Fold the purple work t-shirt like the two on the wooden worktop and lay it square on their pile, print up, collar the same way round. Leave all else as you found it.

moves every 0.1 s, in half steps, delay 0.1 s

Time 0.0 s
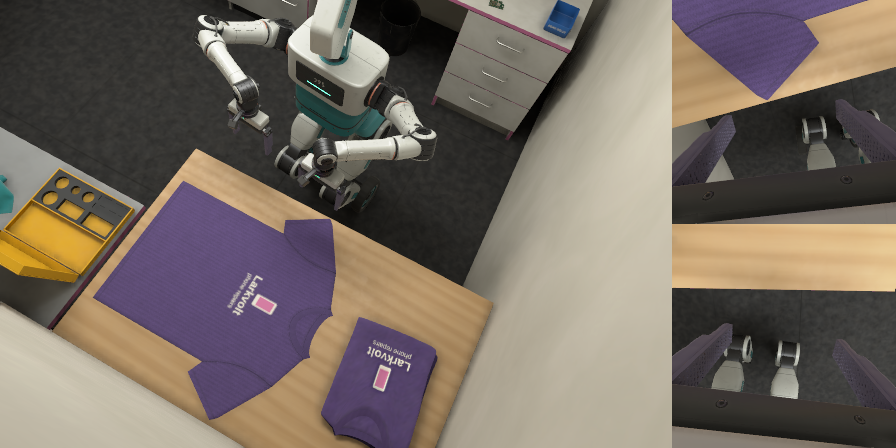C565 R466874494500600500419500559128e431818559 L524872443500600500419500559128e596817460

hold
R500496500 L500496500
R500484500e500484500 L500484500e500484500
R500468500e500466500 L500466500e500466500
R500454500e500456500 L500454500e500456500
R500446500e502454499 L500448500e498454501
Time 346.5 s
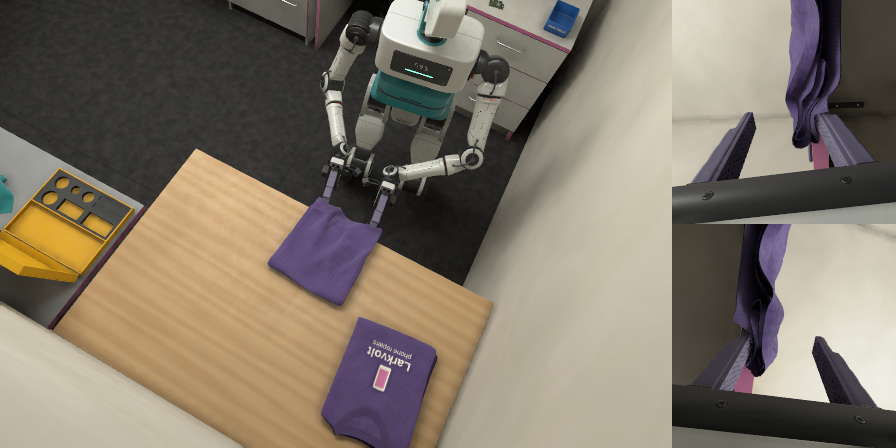C565 R529907451475480405511402518074e538909589 L571907429466480408490598483074e663893499

hold
hold
hold
R500500500500500500485 L500500500500500500486
R500502500 L500502498
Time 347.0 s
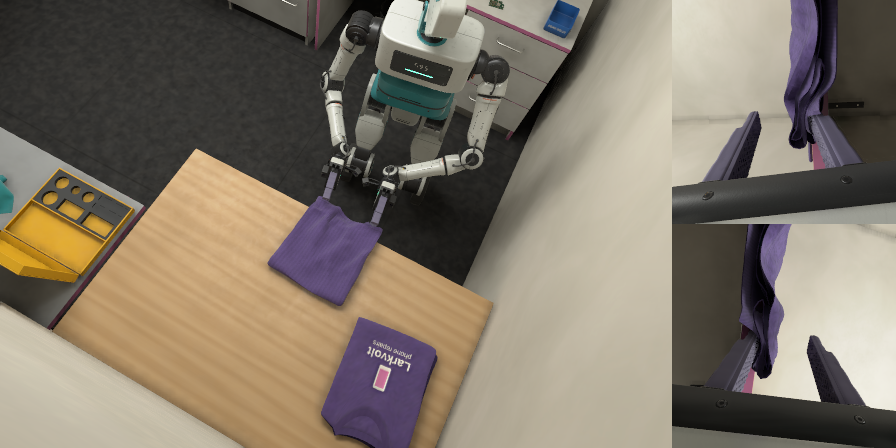C565 R529907451475480405511402518060e538909589 L571907429466480408490598483060e663893499

R500506498500500500487 L498506498500500500486
R500510496 L498510498
R498510496500500500486 L498512496500500500490
R498510496 L498510496500500500486
R500510496500500500491 L498510496500500500490
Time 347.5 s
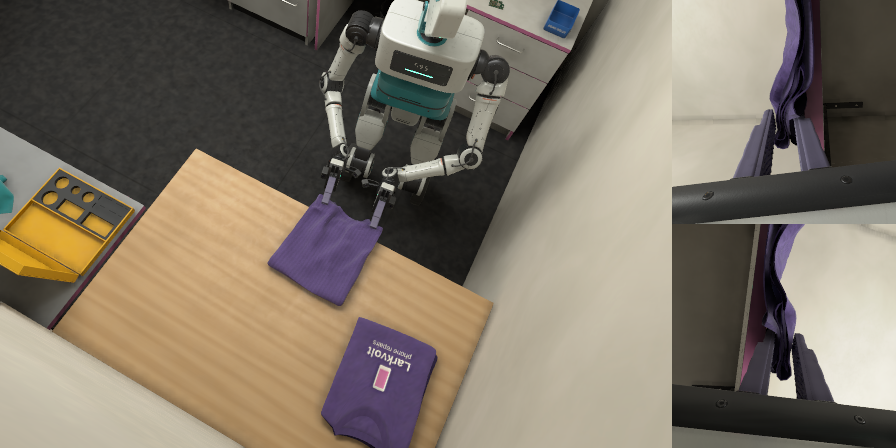C565 R529909451475480405511402518018e537908588 L571909428466480408490598483022e662893499

R500512496500500500491 L498512496500500500491
R498512496500500500495 L500514496500500500494
R498512496500500500495 L500512496
R500512496500500500495 L500510496
L498506498
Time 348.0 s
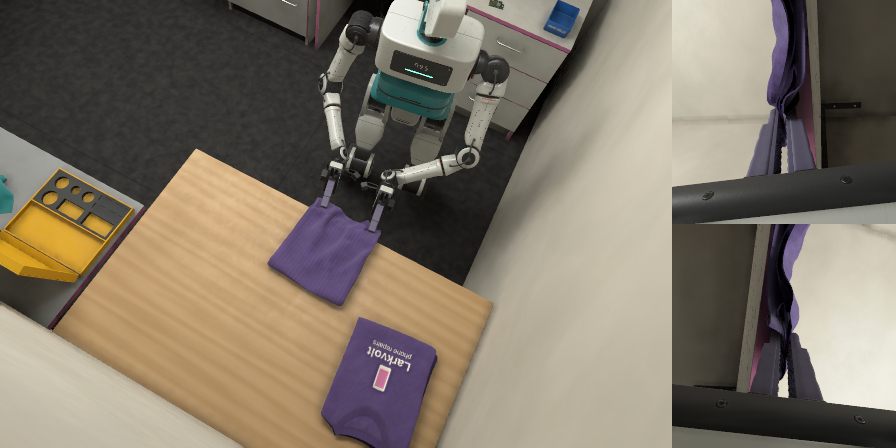C565 R528912450475480405511402518009e536908586 L570912427466480408490598482007e660893500

R498504498 L500504500
hold
R500500500 L500500500
hold
hold
hold
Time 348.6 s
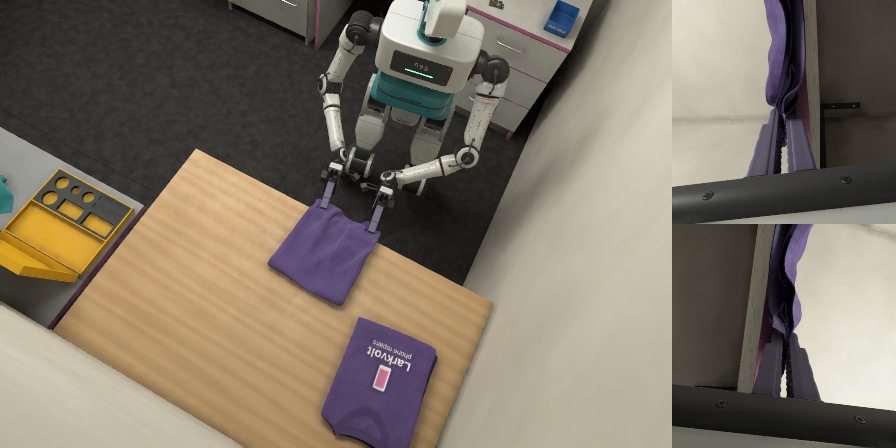C565 R528913450475480405511402518006e535908586 L570913427466480408490598482007e660894500

hold
R498492496508500495500 L500490498508500495500
R497482494515502491500 L500480498515500491500
R500480496515502491500 L500478498513500491500
R500484498511500493500 L500482498510500495500
R501460494502498496500e510502499 L500486496510500495500
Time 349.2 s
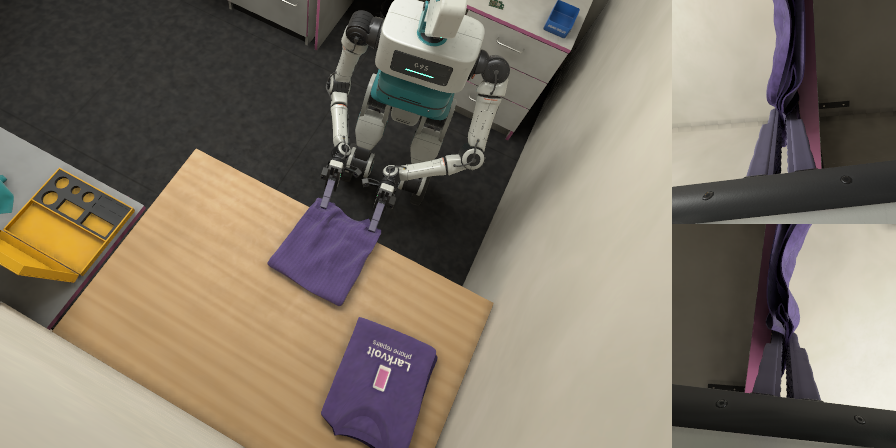C565 R528909449473491404504400508006e548911588 L570909426466491407495600492007e665892498

R503456494498498496500e405482491 L500486496510500495500
R494490499512500495500e354464485 L500482496509500493500
R486502503525502490500e382460485 L498472496515500491500
R492478499527502485500e420464477 L499460494521500488500
R498456496529500483500e428460464 L499448492525500486500
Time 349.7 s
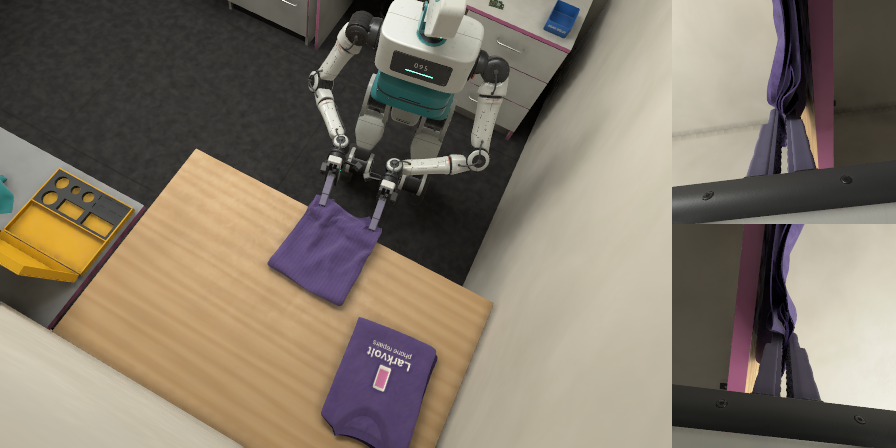C565 R527902448473502404498400498006e526905586 L570903426465504406502600503007e667890495

R497448494531498483500 L497442492529500483500
R497444494532498481500 L495436492530500481500e484454459
R497442494532500481500 L497436492530500481500e476446458
R497440494530500481500 L497436492530500481500
R495440494530500481500 L495436492531500483500
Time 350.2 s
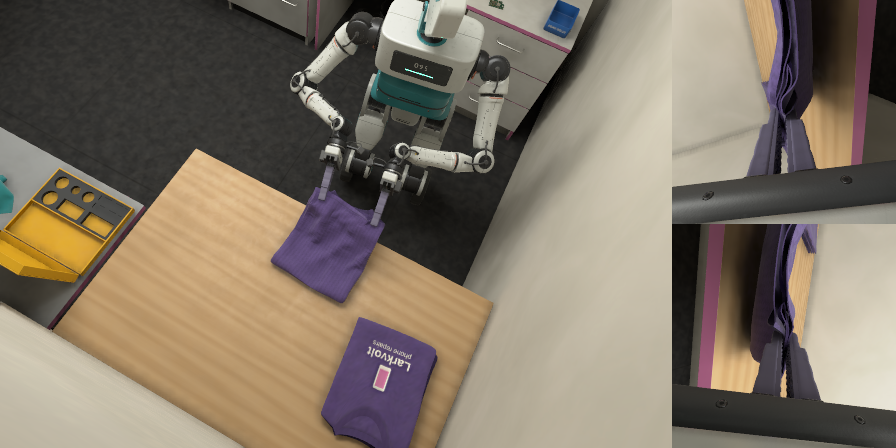C565 R526887446476533409483406471006e509893572 L569886423468534411518594530007e665880486

R495440494530500481500 L495436492529500483500
R497438494531500483500 L495436492529500483500
R498438496529500483500 L497436492529500483500
R498438496527500483500 L497438494525500484500
R498440496523500486500 L498440496523498486500
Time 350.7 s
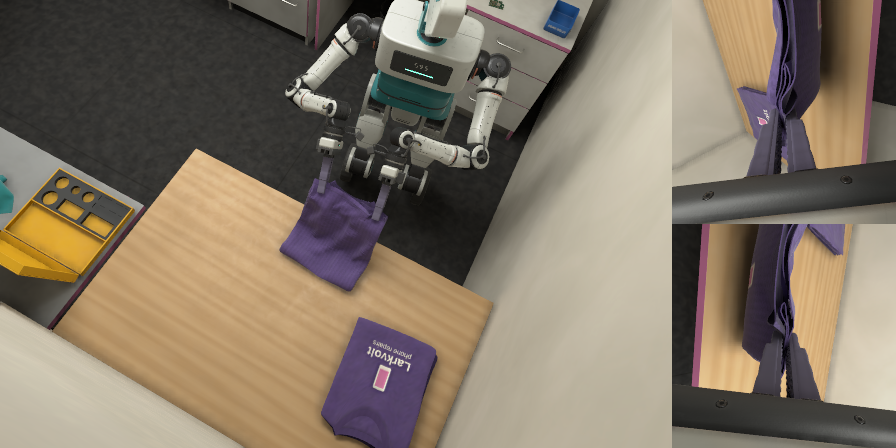C565 R524870445484560421469421447006e505878550 L568868421476561425532578553007e653862478

R498442496521500488500 L497442494521498488500
R500446498519500488500 L498442496517500490500
R500446498517500490500 L498444496515500491500
R498448498515500491500 L499446494515500491500
R498448498515500491500e505436467 L500448496515500491500
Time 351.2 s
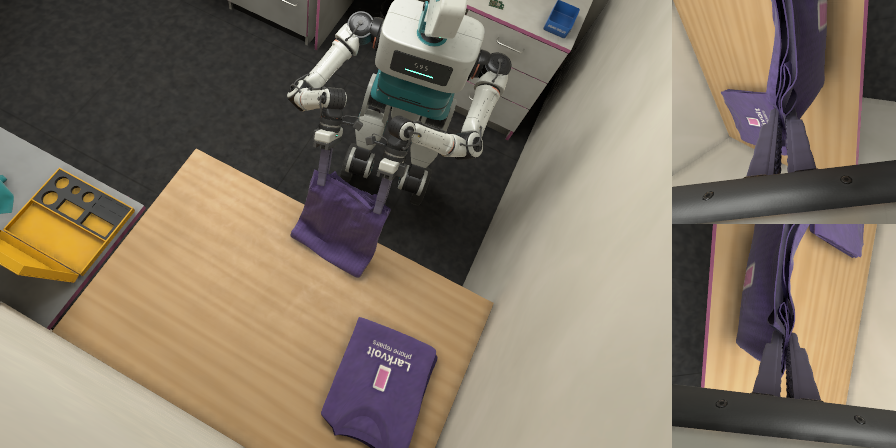C565 R524854444491574434461436433006e507862535 L567852420483576437539564566007e641843477

R502448500513500493500e498430476 L500448498513500493500
R504448502513500493500e496428482 L502448502511500493500
R506452503513502493500e499430486 L506450503511500493500
R509452505511500493500e499430490 L510450503511498493500
R513456507511500493500e503438492 L512456505509498493500
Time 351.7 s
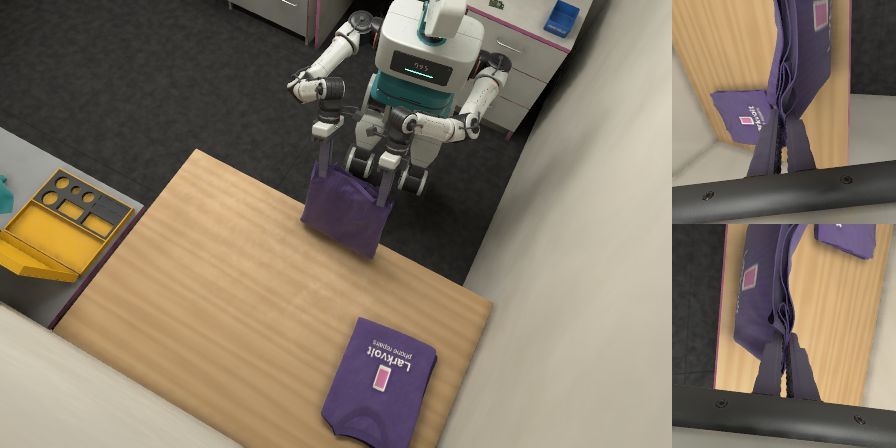C565 R525840444497583444457449426006e508843528 L568838420489585448544551574007e633825481

R515460507509500493500 L515462507509500493500
R521466508509500493500e508450495 L521466508510500495500
R527472510509500493500e502448502 L529470509510500495500
R535474513510500495500e508454499 L539474514509500493500
R546476518510498495500e512458497 L546476518509498493500
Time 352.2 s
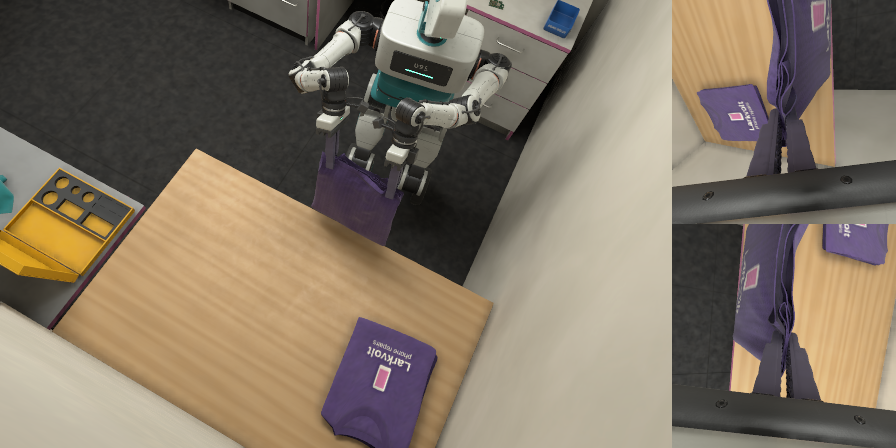C565 R532830447503588453454460421006e510825526 L575828423495590457546540579007e630809486

R554482519510498495500e510460499 L554480519508498495500e534494479
R556486519509498493500e508462501 L558486521508498495500e560484472
R564492520509498493500e510464501 L566494522510498495500e582470472
R570494524508500495500e512466501 L573496525510500495500e592464475
R581496527508498495500e514462503 L581500529512500495500e597466483
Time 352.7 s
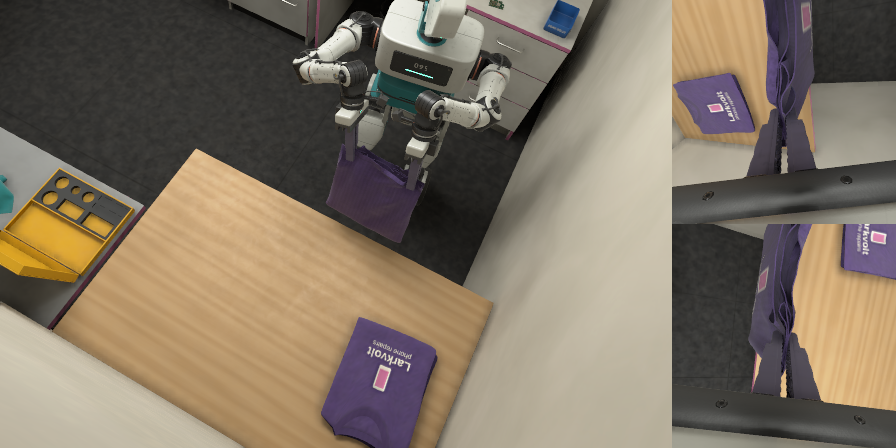C565 R549827453507592461453468418006e513815526 L592824429500593463547533582007e648804480

R587496528509498493500e518454504 L589500530512498495500e600468491
R591498530509498493500e522450504 L593500532512498495500e600472497
R593498530510498495500e528454501 L595500533510498495500e597474503
R589498530508498495500e532460499 L591500534510498495500e589478510
R581498529508498495500e534470495 L585500530510498495500e580482515
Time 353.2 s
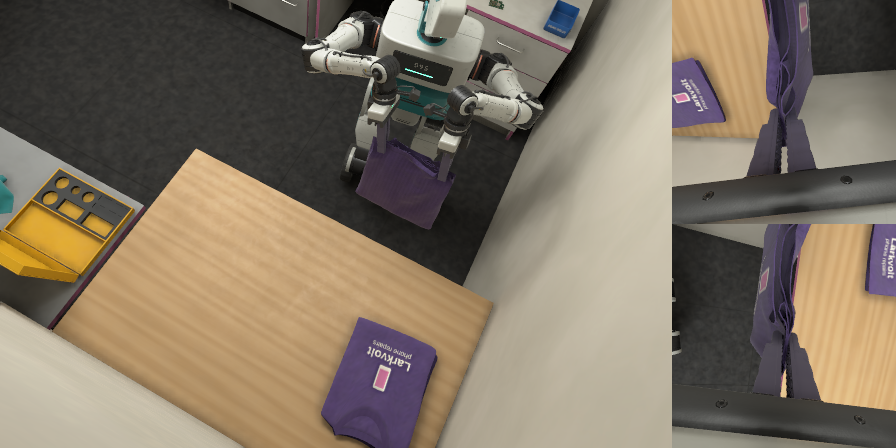C565 R574826461512594468453477415006e519802527 L617824437504596471547524585007e675797479

R573500527508500495500e533482491 L577500529510498495500e570484518
R569500526508500495500e533490487 L571500528510500495500e562486520
R565500526506498495500e533492487 L565500528508500497500e556488523
R563498526506498495500 L563500526506498497500e554490523
R559498525506498495500 L561500527506498495500e548490524
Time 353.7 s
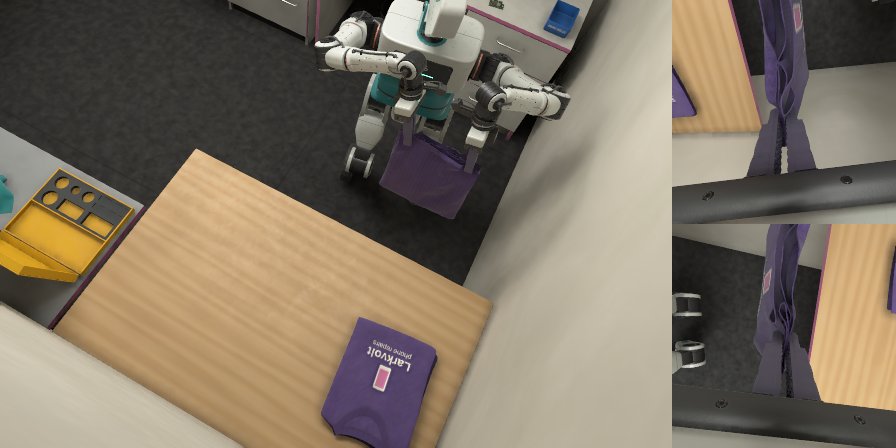C565 R592826468515595473453483413006e529798524 L636824445507597477547517587007e693794485

R552500523506498497500 L555500525506498495500e542490524
R534500515 L534500517e526494516
R511500505502500498500 Le506498503
R498500500 L500500500502500500500
L498500498
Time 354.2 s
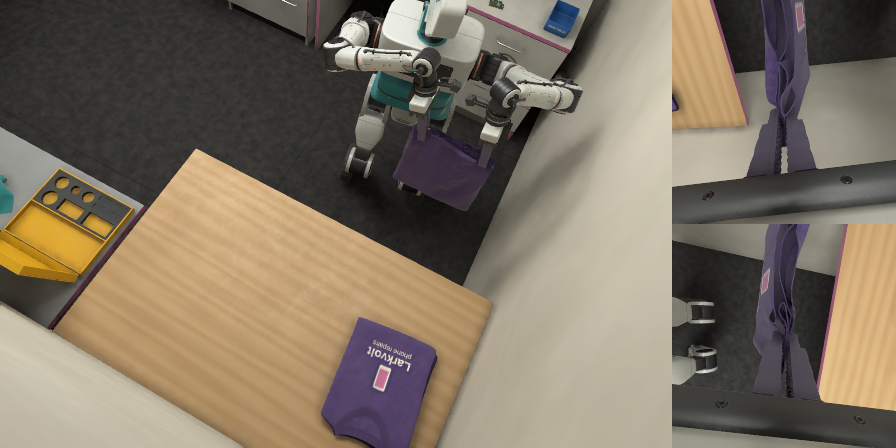C565 R600826471517596476453486413006e533798523 L644824448509597479547514587007e700793489

L500500500502500500500
hold
hold
hold
hold
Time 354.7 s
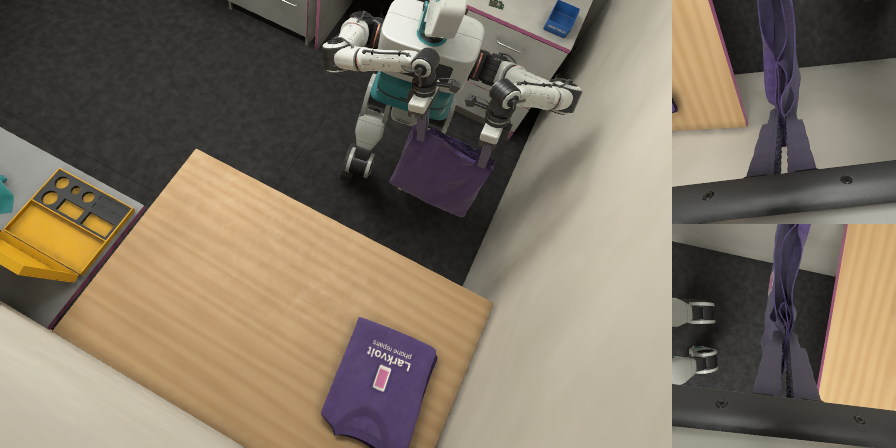C565 R600826471517596476453486413006e533798523 L644824448509598480547514587007e699793488

hold
hold
hold
hold
hold
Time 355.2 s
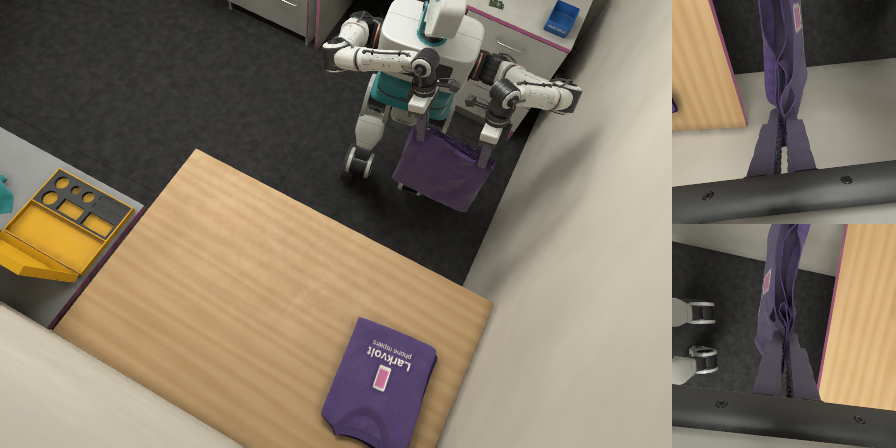C565 R600826471517596476453486413006e533798523 L644824448509598480547514587007e699793488

hold
hold
hold
hold
hold
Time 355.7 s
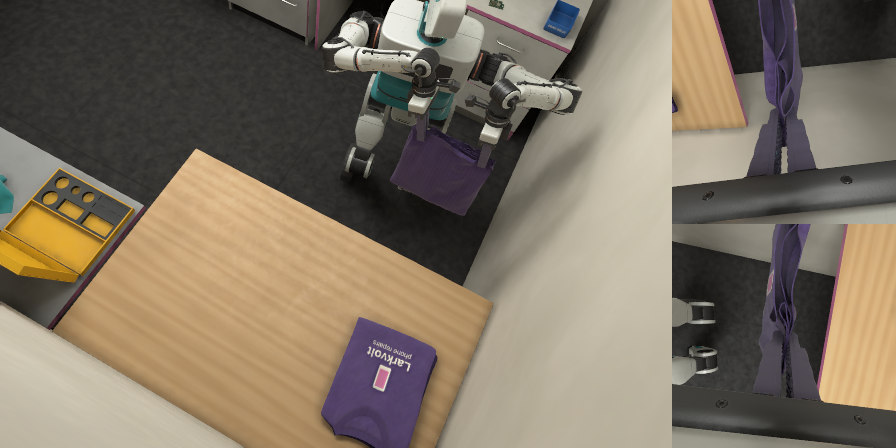C565 R600826471517596476453486413006e533798523 L644824448509598480547514587007e699793488

L500498500e501486510
Le504470524
Le503462530
Le501462532
Le499462534
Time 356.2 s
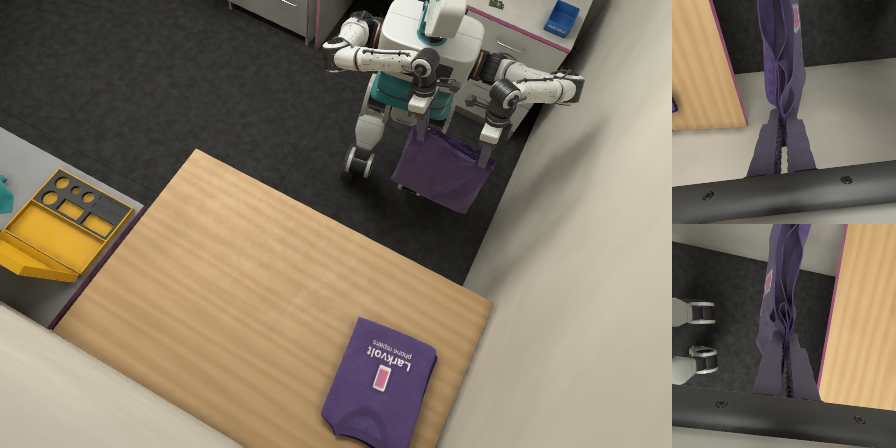C565 R600826471517596476453486413006e533798523 L644824448509598480547514587007e700787492

L500500500e495464535
Le493464535
Le489464535
Le487464537
Le483464538
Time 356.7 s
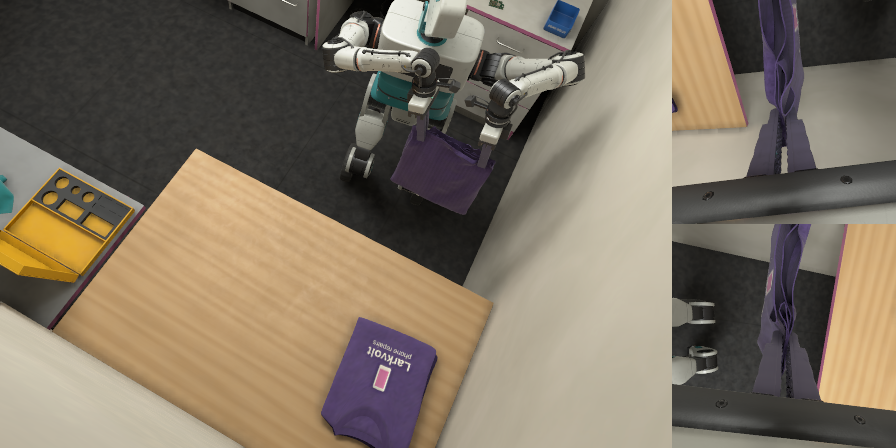C565 R600826471517596476453486413006e533798523 L644824448509598480547514587007e698777502

Le483468534
hold
hold
hold
hold
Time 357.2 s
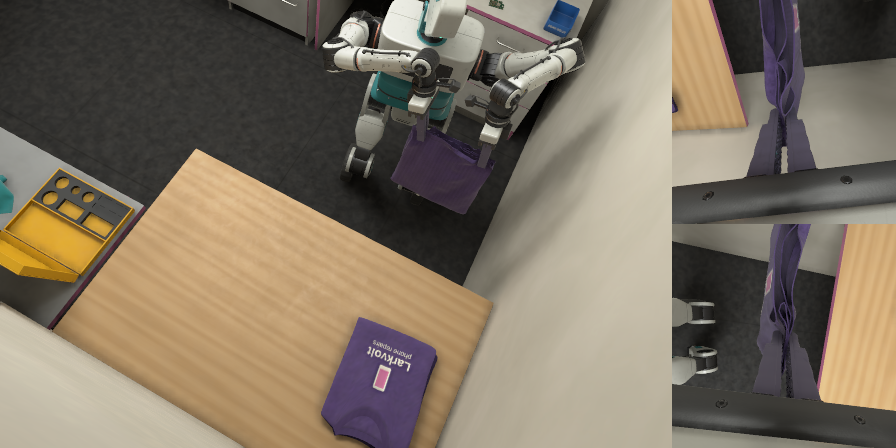C565 R600826471517596476453486413006e533798523 L644824448509598480547514587007e696771508

hold
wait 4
B506500500
B517500500
B530500500
B542500500
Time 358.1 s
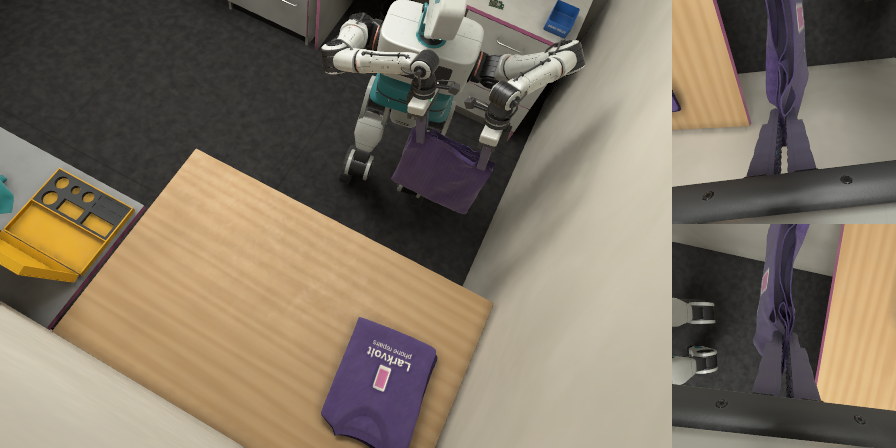C565 R599826467517596476453486413006e532798520 L642824444509597479547514587007e695771505

B551500500
B557500500
B561500500
B562500501
B560500501
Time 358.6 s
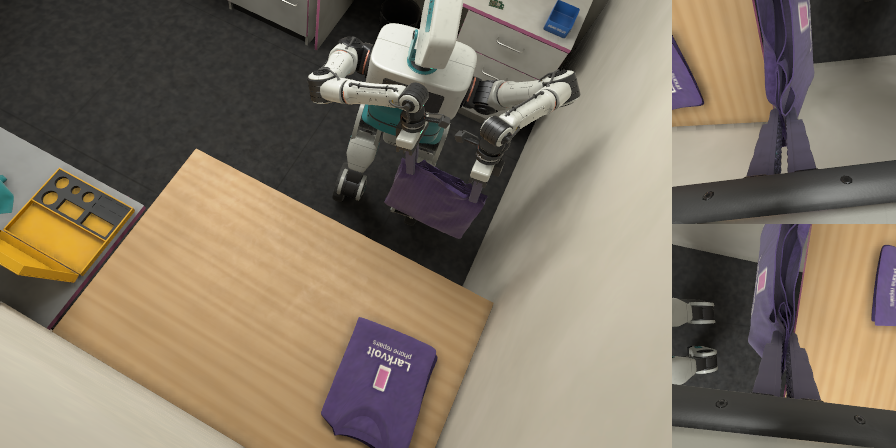C565 R587826435517596476453486413006e520798487 L631824412509598480547514587007e683771472

B554500500
B547500500
B537500500
B525500500
L502498504 B512500500
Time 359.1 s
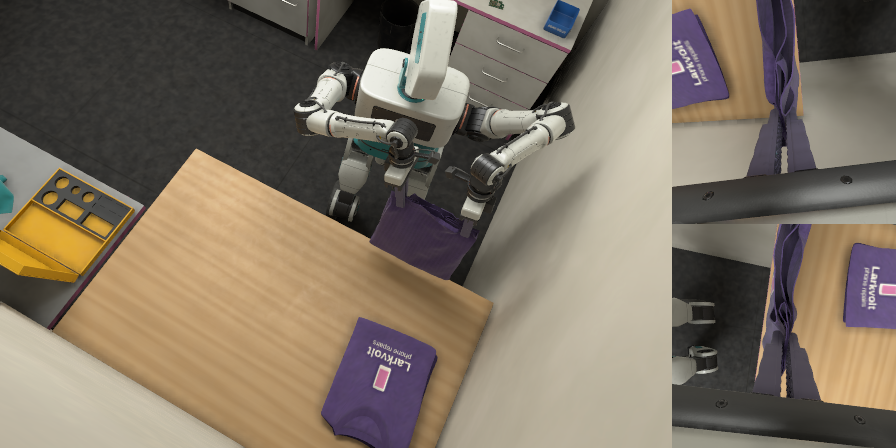C565 R580827413517596476453487413006e513798466 L624824390509598480547514587007e676771452

B507500501
B512500502
B525500505
B539500507
B550501509
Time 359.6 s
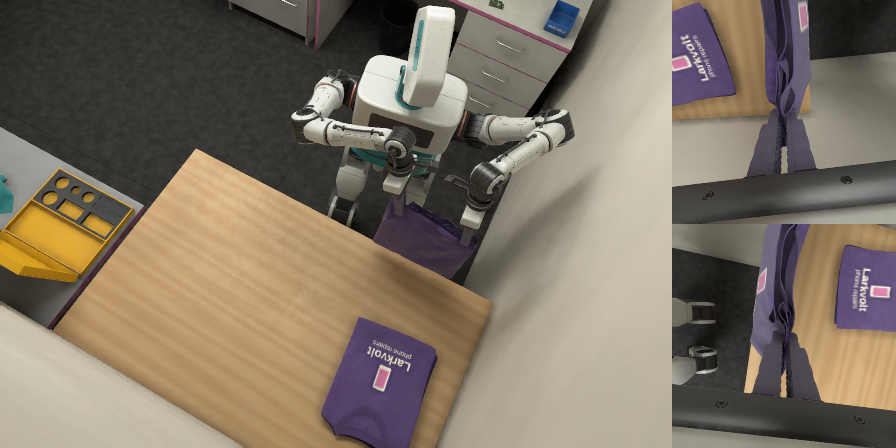C565 R578826402517596476455486412006e510798453 L622824380509598480545514588007e673771441

B557501510
B561501511
B562500512
B560500512
B556500510
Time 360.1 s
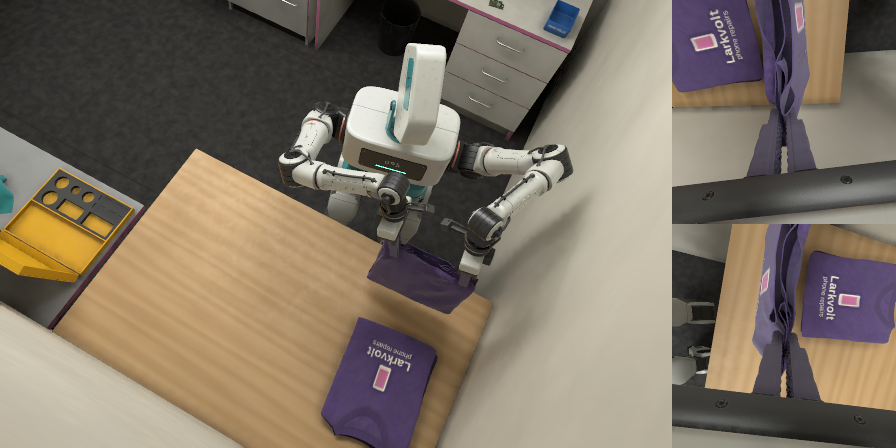C565 R573826370518596477458486410006e503798417 L618824349510598480542514590007e666771412

B548501509
B538501507
R502498504 B527500505
B514500503
hold
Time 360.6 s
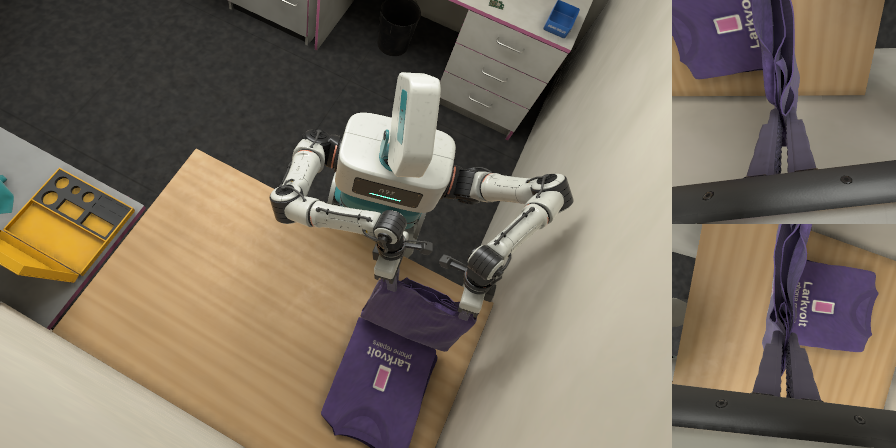C565 R570827351519596478460487409006e499798397 L616824331510598481539513591007e663771396

hold
hold
hold
hold
hold
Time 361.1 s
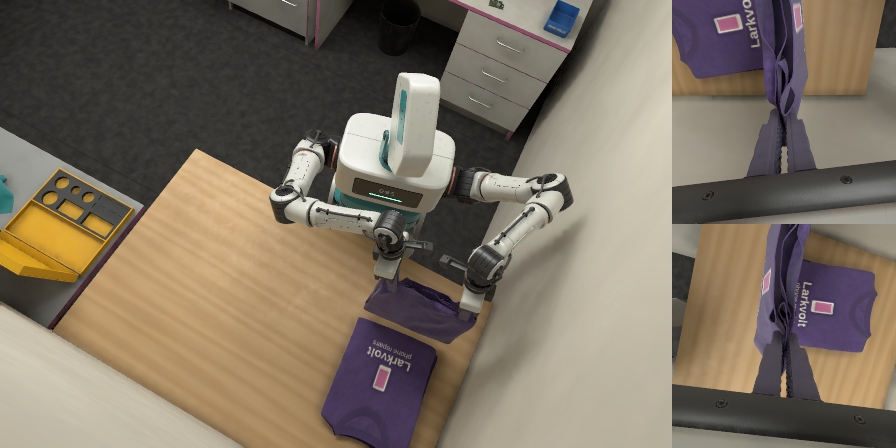C565 R571826352519596477460486409006e500798398 L616824332510598481539514591007e663771397

hold
hold
hold
hold
hold
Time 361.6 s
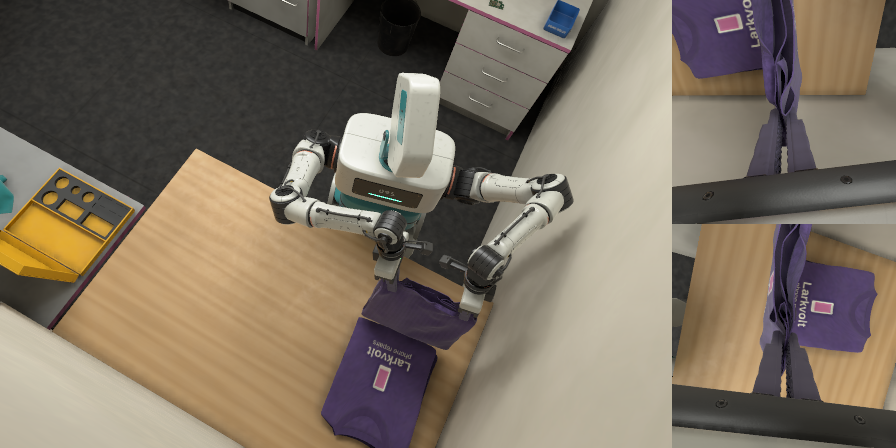C565 R571826352519596477460486409006e499798397 L616824332510598481539514591007e663771396

hold
hold
hold
hold
hold
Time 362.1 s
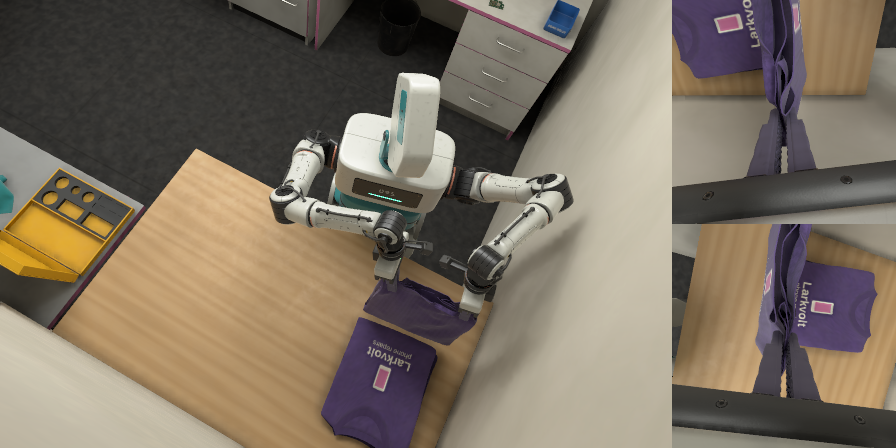C565 R571826352519596477460486409006e499798397 L616824332510598481539514591007e663771396

hold
hold
hold
hold
hold
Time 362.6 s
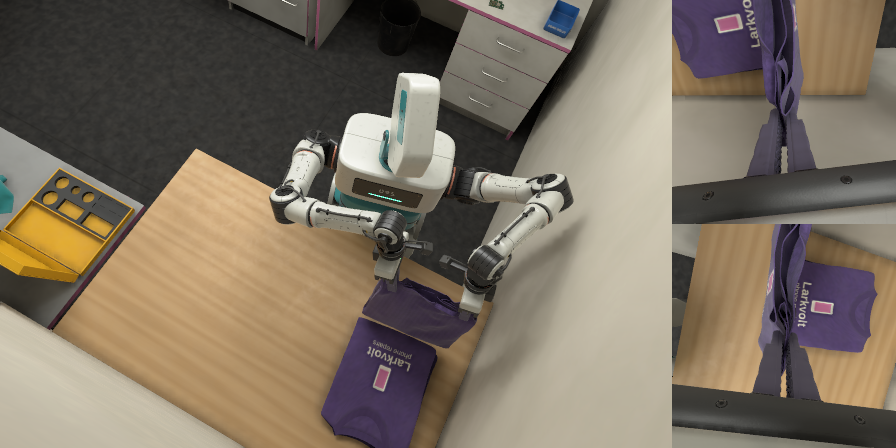C565 R571826352519596477460486409006e500798397 L616824332510598481539514591007e663771396

R496502502500498500500 L496504502
R492506502 L492508502500498500500e502506492
R490508500500498500500 L492510502e504510488
R490510498 L494510502500498500500e504510488
R492512498502498500500 L494510502e502508488
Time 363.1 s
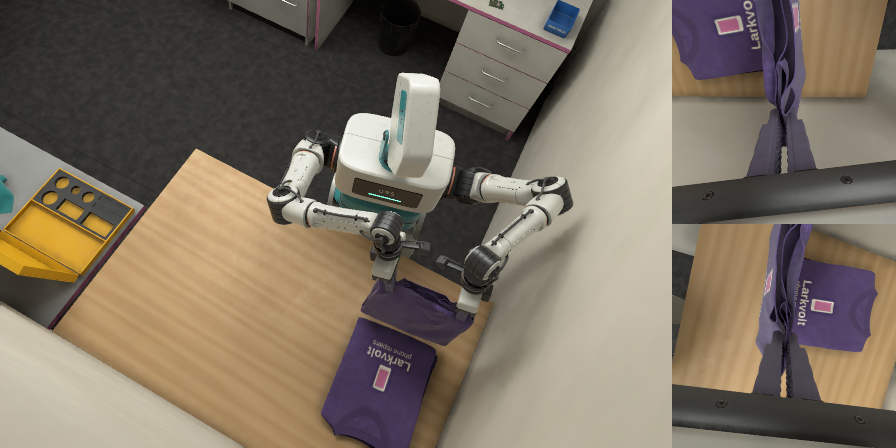C565 R569828352519596477462486409006e497799397 L615826333511598480538514591007e664773394

R492512500 L492512502500498500500e502510486
R494514500 L494514500e502510486
R494514498500498500500 L496514498e502510486
R494516496 L496516498502500500500e502512484
R494516496 L496516498e502512484
